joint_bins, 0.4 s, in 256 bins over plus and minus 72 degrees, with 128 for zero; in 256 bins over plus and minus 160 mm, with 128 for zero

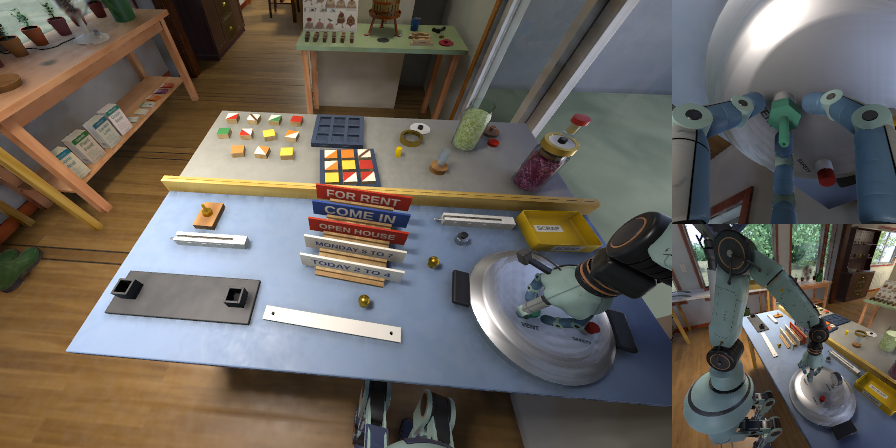R joints 22 2 126 6 42 33, 314 -133 83, 0 0 -100, 50 -87 0, 36, tips 0 -27 147, 23 13 146, -22 13 146. Torso joints 144. Base. Head 15 54. Camera 55 229 604, 57 15 -81, 26 -97 0

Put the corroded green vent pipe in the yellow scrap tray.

128 128 128 128 128 193 54 128 133 128 124 125 128 132 126 128 128 128 128 128 128 128
